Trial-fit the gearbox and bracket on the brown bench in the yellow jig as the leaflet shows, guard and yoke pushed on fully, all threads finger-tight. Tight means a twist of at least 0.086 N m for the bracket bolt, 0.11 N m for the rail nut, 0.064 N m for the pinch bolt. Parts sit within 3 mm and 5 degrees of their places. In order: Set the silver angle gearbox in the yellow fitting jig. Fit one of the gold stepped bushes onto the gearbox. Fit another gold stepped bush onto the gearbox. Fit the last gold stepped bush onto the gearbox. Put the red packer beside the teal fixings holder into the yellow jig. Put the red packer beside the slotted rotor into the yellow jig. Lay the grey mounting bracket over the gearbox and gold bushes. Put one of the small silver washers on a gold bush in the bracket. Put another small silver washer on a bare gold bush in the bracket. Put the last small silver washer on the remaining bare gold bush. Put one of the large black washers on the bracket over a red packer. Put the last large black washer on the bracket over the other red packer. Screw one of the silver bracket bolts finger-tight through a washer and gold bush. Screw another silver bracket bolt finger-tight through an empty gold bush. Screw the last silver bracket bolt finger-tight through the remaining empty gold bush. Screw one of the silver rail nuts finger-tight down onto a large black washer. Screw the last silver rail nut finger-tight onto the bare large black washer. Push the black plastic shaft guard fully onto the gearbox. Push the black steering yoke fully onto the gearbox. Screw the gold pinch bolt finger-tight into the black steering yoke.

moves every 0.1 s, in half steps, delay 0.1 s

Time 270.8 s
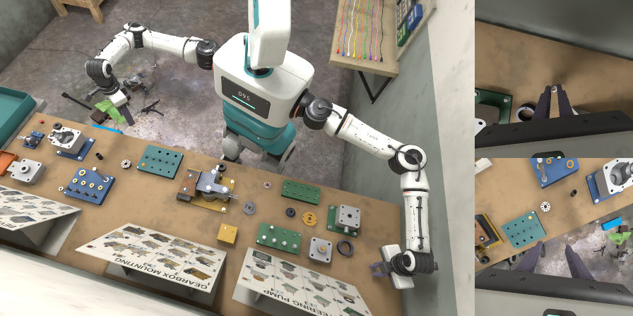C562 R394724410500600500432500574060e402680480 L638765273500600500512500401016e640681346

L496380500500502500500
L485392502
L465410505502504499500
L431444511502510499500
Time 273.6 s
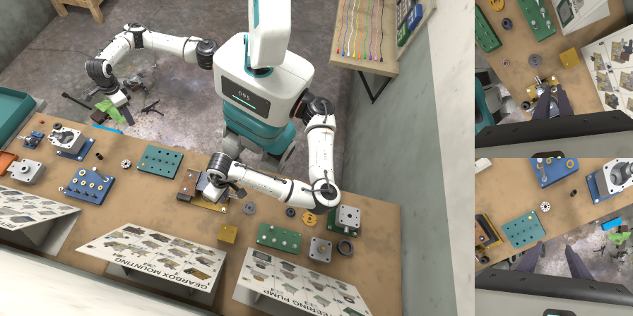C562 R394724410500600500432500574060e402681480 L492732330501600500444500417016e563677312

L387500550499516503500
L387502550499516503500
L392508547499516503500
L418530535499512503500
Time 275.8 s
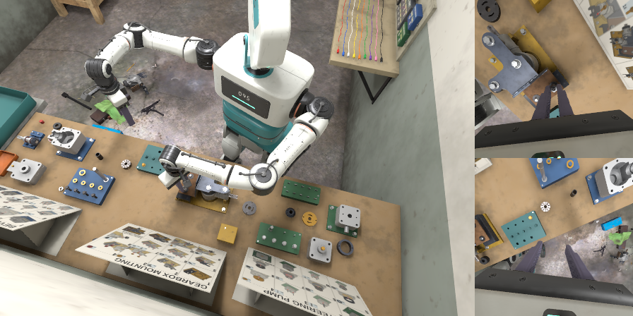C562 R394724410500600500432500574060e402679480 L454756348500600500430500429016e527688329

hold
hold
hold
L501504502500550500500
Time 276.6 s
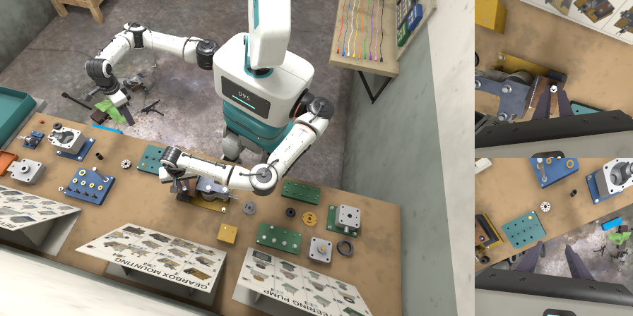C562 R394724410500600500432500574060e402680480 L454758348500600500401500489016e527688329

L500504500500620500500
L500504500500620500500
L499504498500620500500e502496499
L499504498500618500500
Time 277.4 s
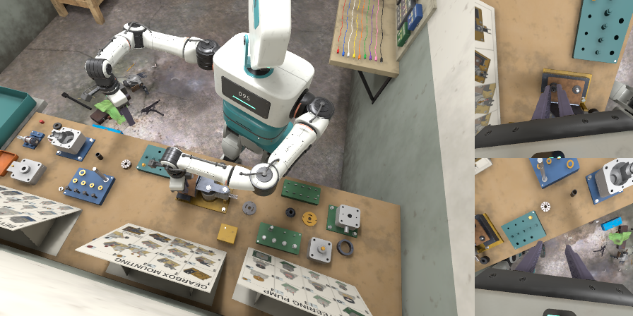C562 R394724410500600500432500574060e402680480 L455758347500600500510500600016e527687328

L497504502500620500500e497496502
L497504502500620500500
L497504502501620502500
L497504502501618502500
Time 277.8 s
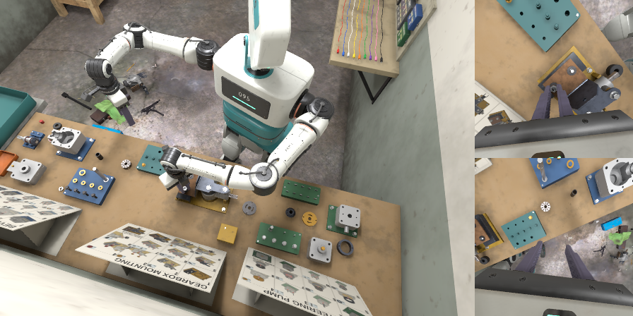C562 R394724410500600500432500574060e402680480 L455758347500600500584500555016e527686329

L498504504500618500500e497494502
L498504504500620500500
L498504504500620500500
L499504506502620499500
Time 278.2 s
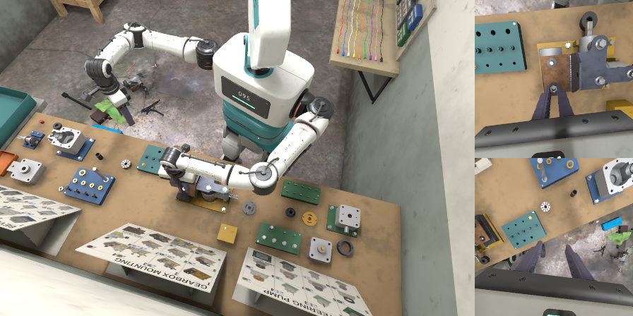C562 R394724410500600500432500574060e402680480 L454758346500600499596500470016e527685329

L499504506502620499500e497496502
L500504504502620499500
L500504504502612499500
L500504504502570499500
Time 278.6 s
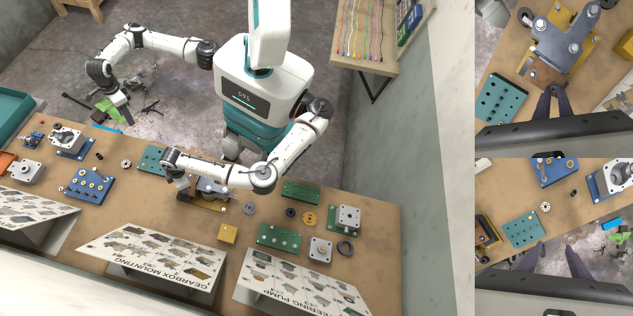C562 R394724410500600500432500574060e402680480 L454758347500600500538500407016e526685329

L502504503500526500500
hold
hold
L501504502502500499510
hold
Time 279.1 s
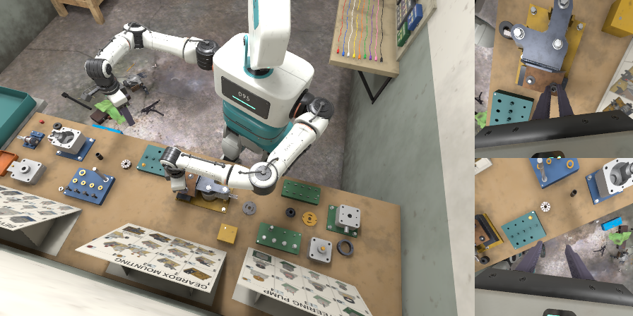C562 R394724410500600500432500574060e402680480 L454758347499600499518499402016e527685329

hold
hold
L501500502500492500500
L501498502500452500500
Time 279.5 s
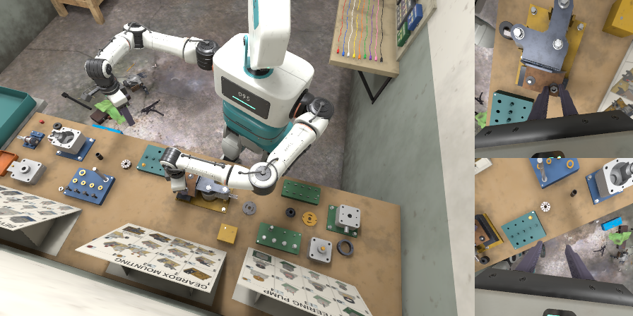C562 R394724410500600500432500574060e402680480 L454758347500600500518500402026e527686329

L503498501500410500500e503496498
L502498499500388500500
L500498500500384500500
L500500500500384500500e500498500
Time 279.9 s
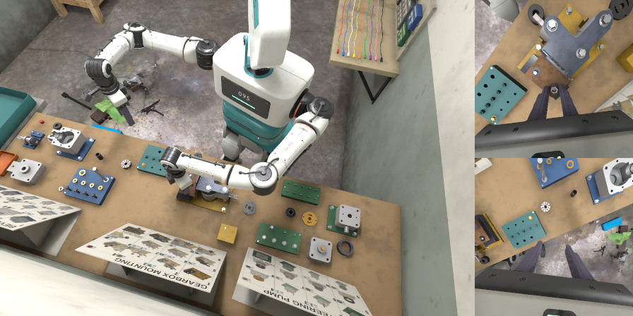C562 R394724409500600500432500574060e402679480 L454758347500600500568500427026e527685329

L500500500500384500500
L500500500500384500500
L500500500500384500500
L500500500500384500500e500498500
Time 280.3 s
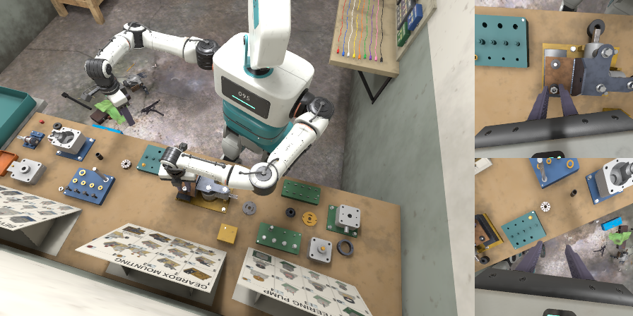C562 R394724410500600500432500574060e402680480 L454758347500600500600500505026e527686329

L500500500500384500500
L500500500500384500500
L500502500500384500500e498502501
L500502500500384500500
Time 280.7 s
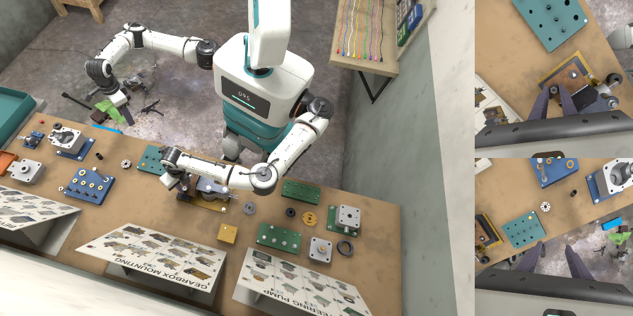C562 R394724410500600500432500574060e402679480 L454758347500600500560500580026e527686329

L500500500500384500500
L500500500502384499500e498500501
L500500500502384499500
L500498500500384500500
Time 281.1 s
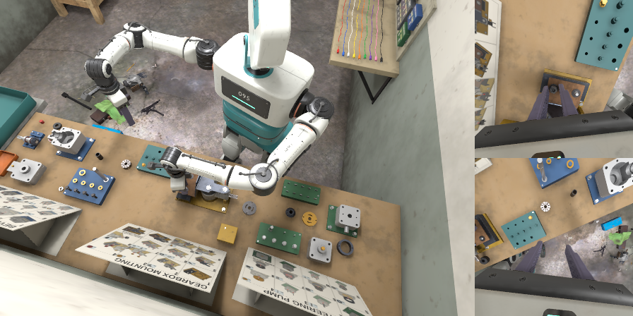C562 R394724410500600500432500574060e402680480 L454758347500600500477500597026e527687329

L500500500500384500500
L500500500500384500500e500500500
L500500500500384500500
L500500500500386500500
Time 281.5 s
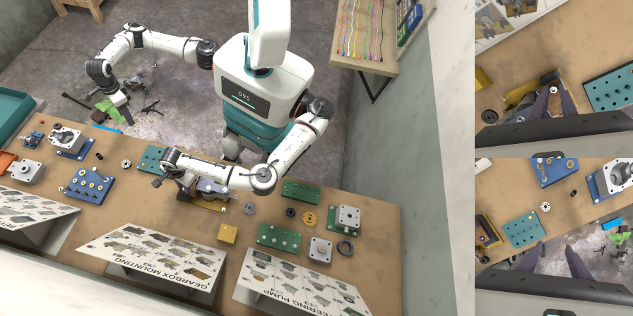C562 R394724409500600500432500574060e402680480 L454758347500600500411500545026e527687329

L500500500500386500500e500502500
L500500500500384500500
L500500500500392500500
L500502500500432500500
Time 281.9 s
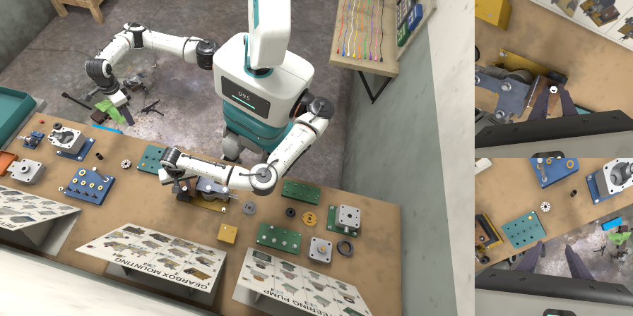C562 R394724410500600500432500574060e402679480 L454758347500600500408500461026e527688329

hold
L500500500500496500500
hold
hold
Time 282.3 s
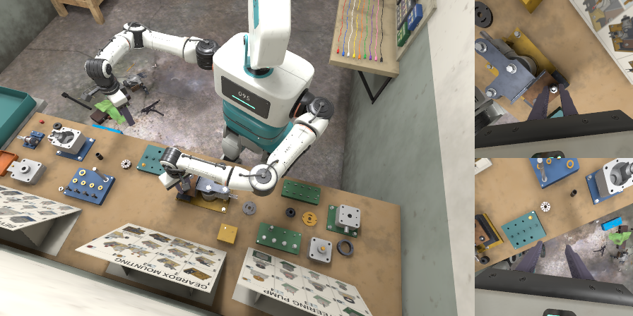C562 R394724410500600500432500574060e402679480 L454758347500600500424500435026e527689329

L500498500500502500474
hold
hold
hold
hold
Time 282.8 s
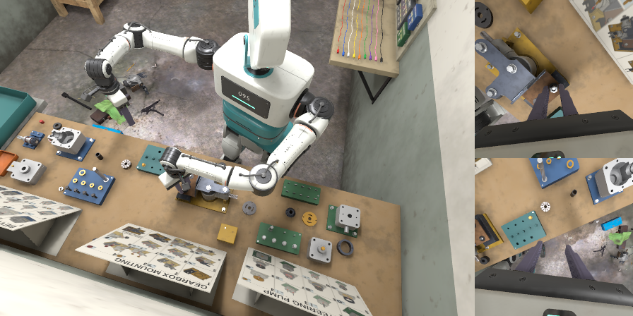C562 R394724410500600500432500574060e402679480 L454758347500600500423500436026e527689329

hold
L500500500500508500500e503492498
L500502500500548500500e503490498
L500502500500592500500
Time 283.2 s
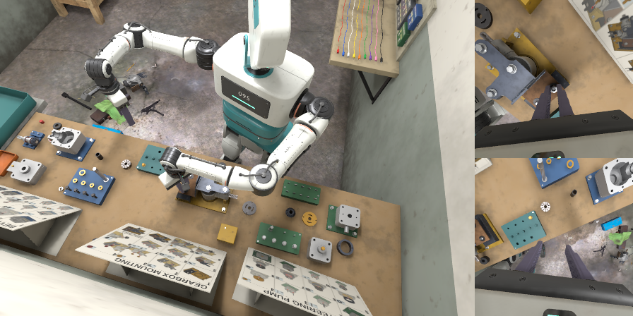C562 R394724410500600500432500574060e402680480 L454758347500600500422500438016e527688329

L500502500500614500500
L500502500500618500500
L500502500500618500500e502494499
L500502500500618500500
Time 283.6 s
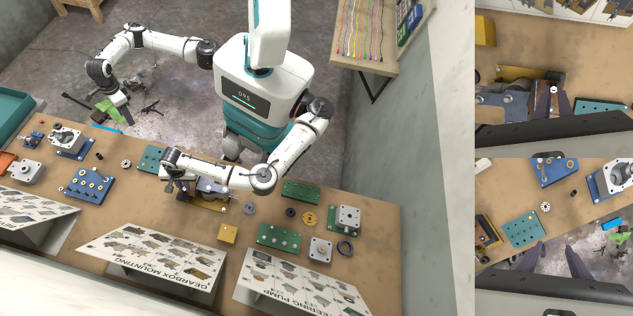C562 R394724410500600500432500574060e402679480 L454758347500600500401500510016e527688329

L498502501500618500500
L498502501500618500500
L498502501500618500500e500494500
L498502501500618500500
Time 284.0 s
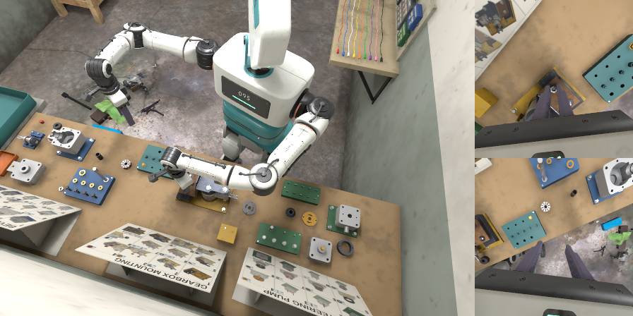C562 R394724409500600500432500574060e402679480 L454758347500600500445500584016e527687329

L498502501500618500500
L498502501500618500500
L497502502500618500500e498496501
L497502502500618500500
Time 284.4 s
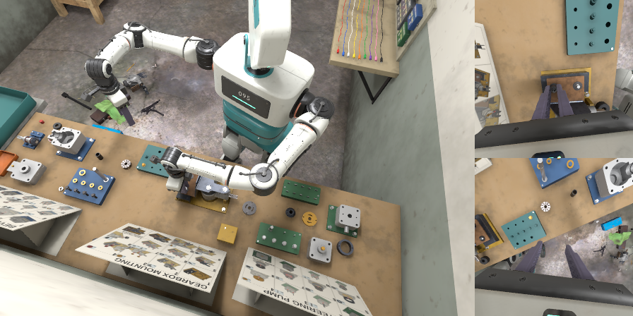C562 R394724410500600500432500574060e402679481 L454758347500600500530500595016e527687329

L498502504500618500500
L498502504502618499500e497494502
L498502504502618499500
L498502504500618500500
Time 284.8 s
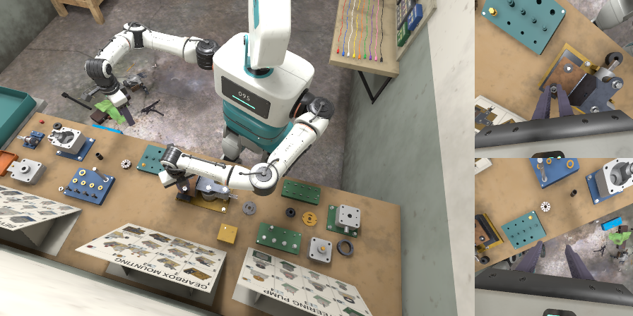C562 R394724409500600500432500574060e402680480 L454758347500600500593500537016e527686329

L499500503500618500500
L499500503502618499500
L499500503502618499500e498498501
L499500503500618500500
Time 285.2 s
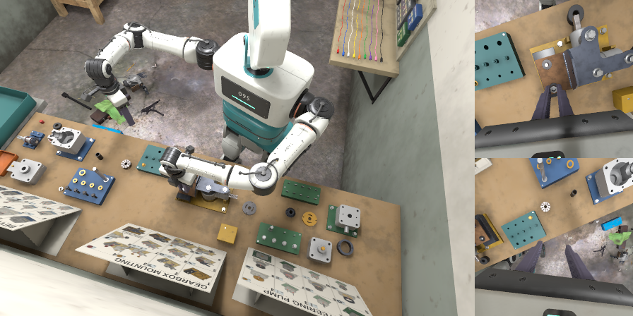C562 R394724409500600500432500574060e402680480 L454758347500600500588500452016e527686329

L499500503500620500500e500498500
L501500502502610499500
L501500502502568499500
L501500502500524500500
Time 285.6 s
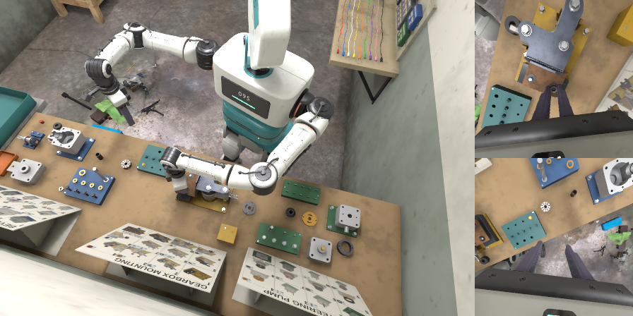C562 R394724409500600500432500574060e402680480 L454758347500600499520499402016e527686329

hold
L501500502502500499500
hold
hold
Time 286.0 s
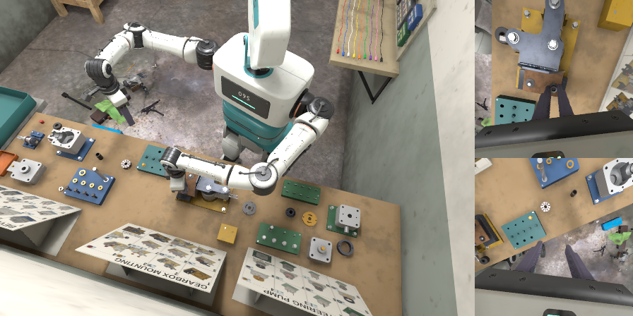C562 R394724409500600500432500574060e402680480 L454758347500600500509500400016e527686329

L501500502500500500510
hold
hold
hold
L500500500500492500500
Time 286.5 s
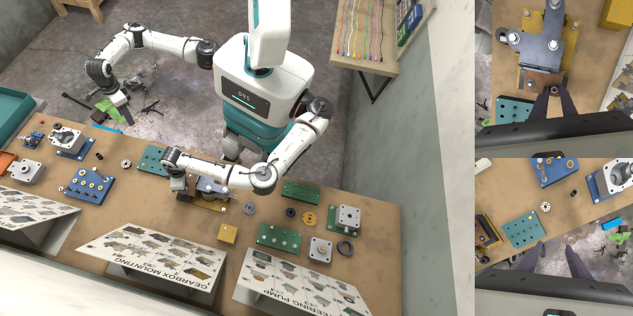C562 R394724410500600500432500574060e402680480 L454758347500600500509500400026e527686329

L500500500500452500500e500494500
L500500500500408500500
L499500498500388500500
L500502500500384500500e500498500
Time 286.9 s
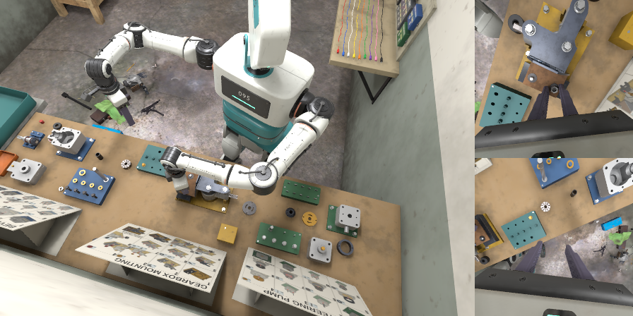C562 R394724410500600500432500574060e402679480 L454758347500600500543500410026e527685329

L500500500500384500500
L500498500500384500500
L500500500500384500500
L500500500500384500500e500502500
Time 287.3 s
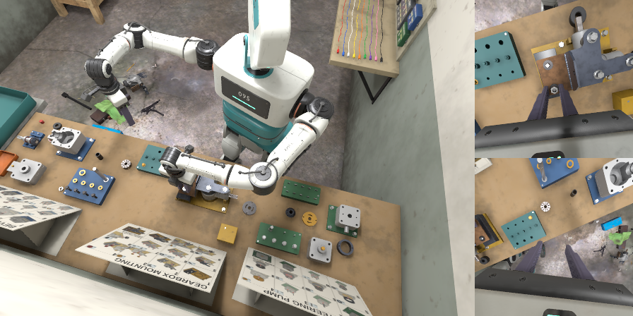C562 R394724410500600500432500574060e402680480 L454758347500600500597500475026e527686329

L500500500500384500500
L500500500500384500500e502496499
L500502500500384500500
L499500498500384500500
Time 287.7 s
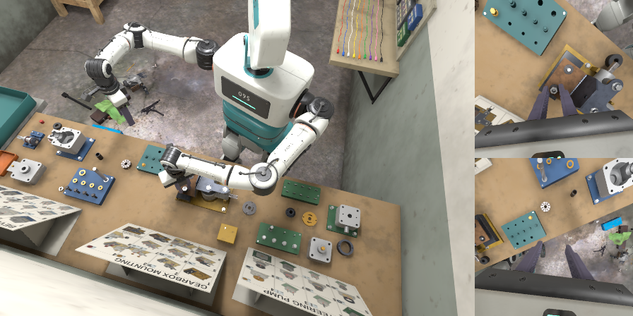C562 R394724410500600500432500574060e402680480 L454758347500600500582500558026e527686329

L500500500500384500500
L502500499500384500500e502502499
L502500499500384500500
L500500500500384500500e500498500
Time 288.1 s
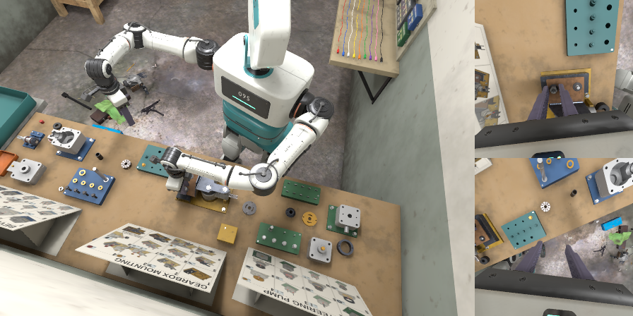C562 R394724409500600500432500574060e402679480 L454758347500600500508500600026e527687329

L501500502500384500500
L500500500500384500500
L500500500502384499500e497500502
L500500500500384500500
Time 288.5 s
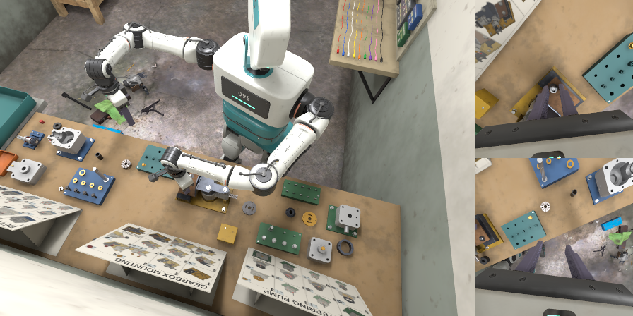C562 R394724410500600500432500574060e402680480 L454758347500600499429500570026e527687329

L500500500500384500500
L500500500500384500500
L499500498500384500500e498502501
L499500503500392500500
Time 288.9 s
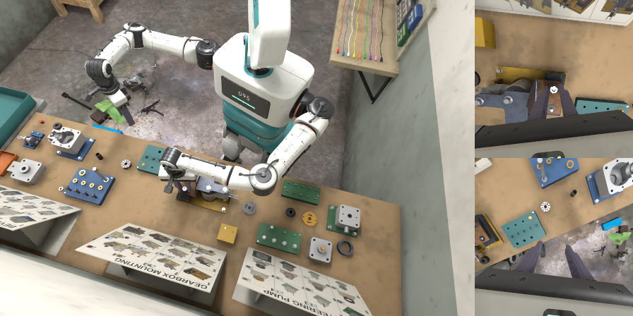C562 R394724410500600500432500574060e402679480 L454758347500600500400500490026e527688329

L500500500500434500500
L500500500500476500500
hold
hold
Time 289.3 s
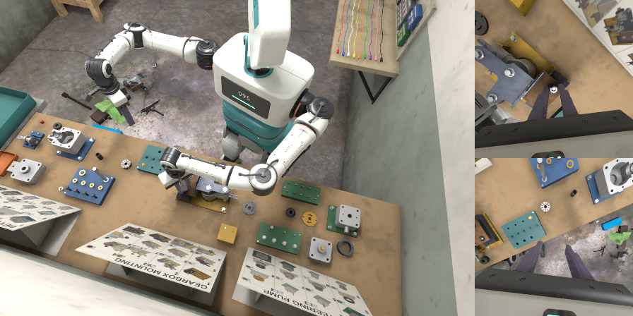C562 R394724410500600500432500574060e402680480 L454758347501600500418500442026e527688329

L500500500500502500474
hold
hold
hold
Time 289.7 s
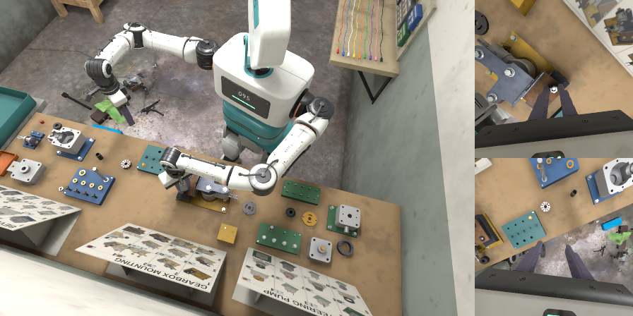C562 R394724410500600500432500574060e402680480 L454758347501600500418500442016e527689329

L500500500500508500500
L500500500500548500500
L500500500501592502500e499494498
L500500500501612502500
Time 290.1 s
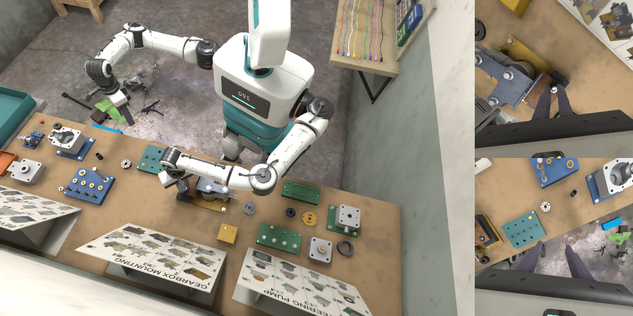C562 R394724410500600500432500574060e402680480 L454758347501600500410500456016e527689329

L500500500500616500500
L500500500500616500500e500496500
L500500500500616500500
L498500501500618500500
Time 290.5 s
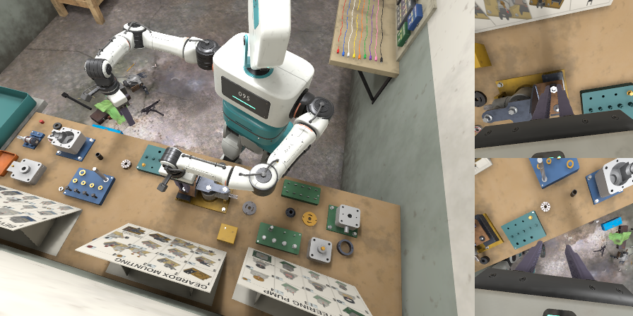C562 R394724410500600500432500574060e402680480 L454758347500600500408500539016e527688329

L498500501500618500500e500492500
L498500501500616500500
L498500501500616500500
L498500501500616500500
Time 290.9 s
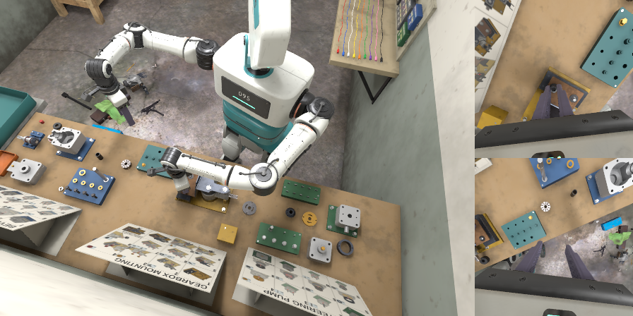C562 R394724410500600500432500574060e402680480 L454758347500600500471500596016e527687329

L498500501500616500500e500494500
L497500502500618500500
L497500502500618500500
L498500504501616502500
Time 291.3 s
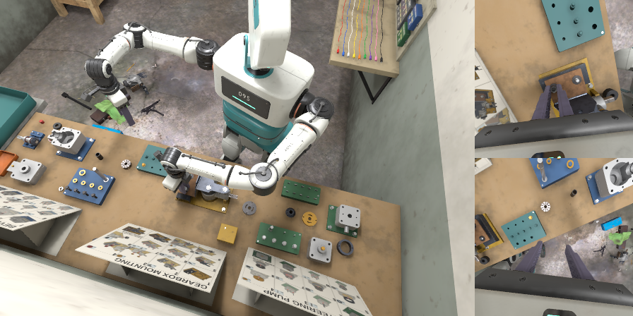C562 R394724410500600500432500574060e402680480 L454758347500600500555500584016e527686329

L498500504501616502500e502498499
L498500504502618499500
L499500503502618499500
L499500503501616502500e501494497
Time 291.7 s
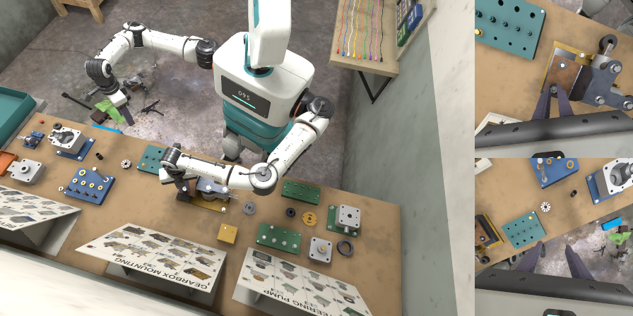C562 R394724409500600500432500574060e402679481 L454758347500600499599500511016e527686329

L499500503501616502500
L499500503502616499500
L499500503502618499500
L499500503500618500500e500498500
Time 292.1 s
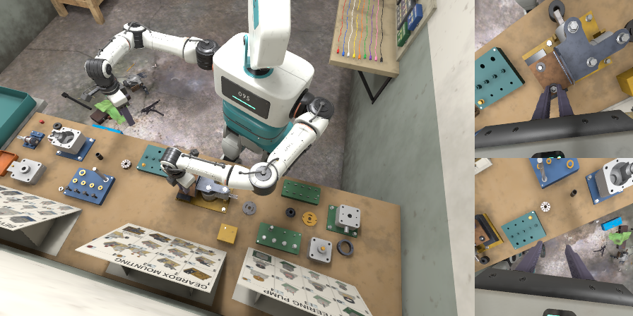C562 R394724410500600500432500574060e402680480 L454759347500600500572500431016e527686329

L501500502500608500500
L501500502502568499500
hold
L501500502500504500500
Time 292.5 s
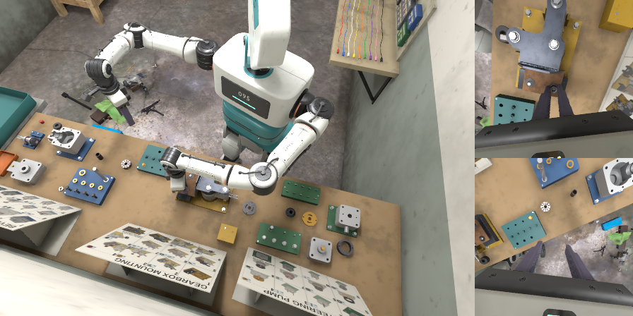C562 R394724410500600500432500574060e402680480 L454759347500600500508500400016e527686329

hold
hold
L501500502500498500510
hold
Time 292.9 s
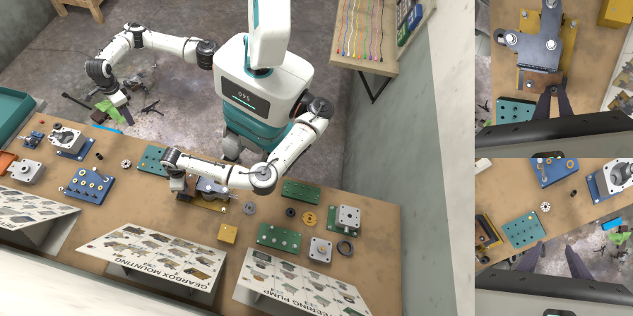C562 R394724409500600500432500574060e402680480 L454759347500600499506499400016e527686329

hold
hold
L500500500500492500500
L499500498500452500500
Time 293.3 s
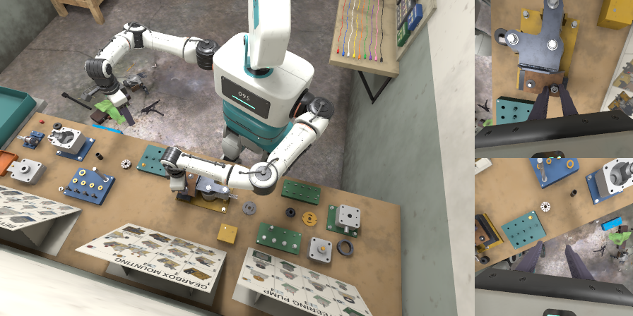C562 R394724410500600500432500574060e402680480 L454759347500600500507500400026e527686329

L499500498500408500500e498498501
L500500500500388500500
L500500500500384500500
L500500500500384500500e500498500
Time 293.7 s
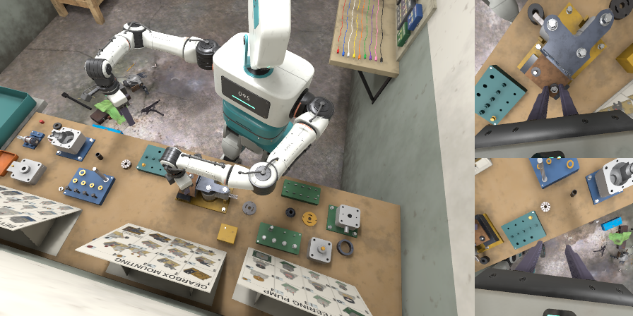C562 R394724410500600500432500574060e402679480 L454759347500600500568500426026e527686329

L500500500500384500500
L500500500500384500500
L502500499500384500500e502502499
L500500500500384500500
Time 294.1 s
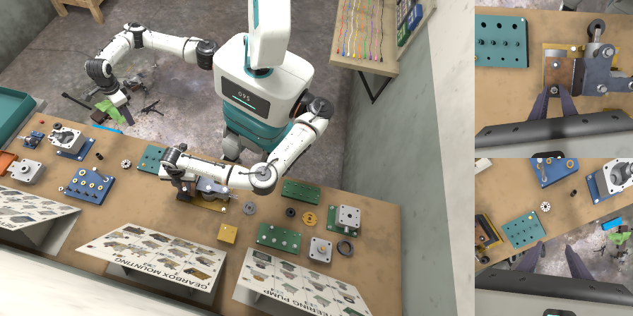C562 R394724410500600500432500574060e402680480 L454759347500600500600500505026e527686329

L500500500500384500500
L500500500500384500500e502500499
L500500500500384500500
L500500500500384500500
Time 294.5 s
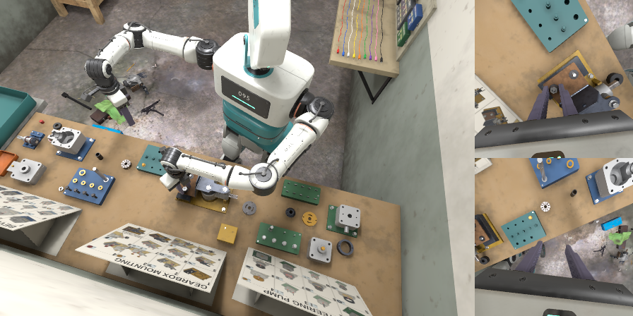C562 R394724410500600500432500574060e402679481 L454759347500600500560500580026e527687329

L500500500500384500500e500498500
L500500500500384500500
L500500500500386500500
L500502500502386499500e498502501
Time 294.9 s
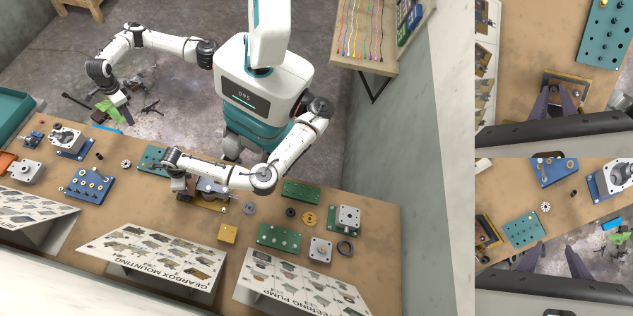C562 R394724410500600500432500574060e402679480 L454759347500600500478500598026e527687329

L500500500500384500500
L500498500500384500500
L501500502500384500500
L500500500500384500500e498502501
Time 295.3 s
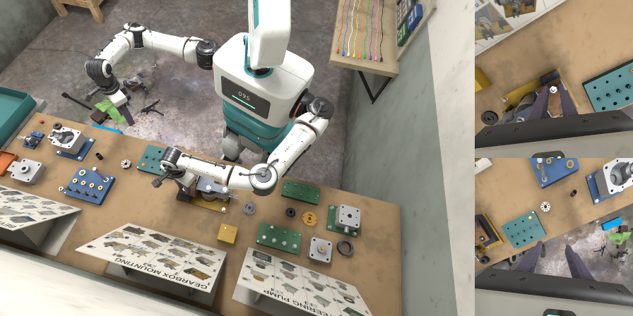C562 R394724410500600500432500574060e402680480 L454759347500600500411500546026e527688329

L500500500500384500500
L500500500500384500500e500500500
L500500500500392500500
L500500500500432500500
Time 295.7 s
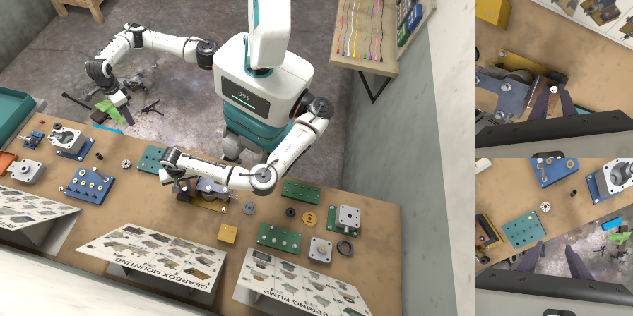C562 R394724410500600500432500574060e402680480 L454759347500600500407500462026e527688329

hold
L500500500500496500500
hold
hold
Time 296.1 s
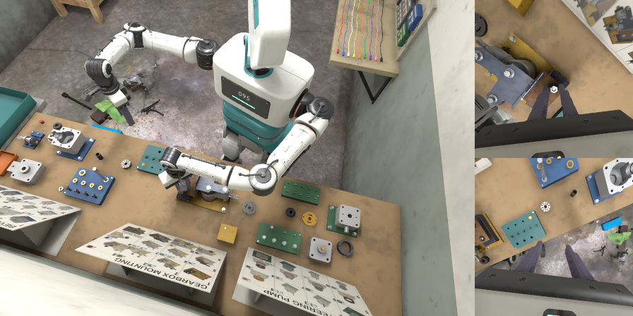C562 R394724410500600500432500574060e402680480 L454759347500600500417500444026e527689329

L500500500500502500474
hold
hold
hold
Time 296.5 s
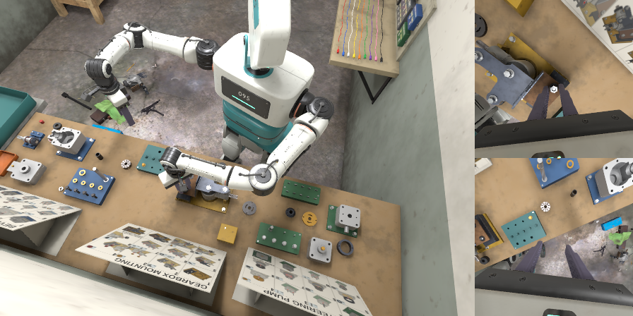C562 R394724410500600500432500574060e402680480 L454759347500600500417500445026e527689329

hold
hold
L500500500500508500500
L500500500500548500500
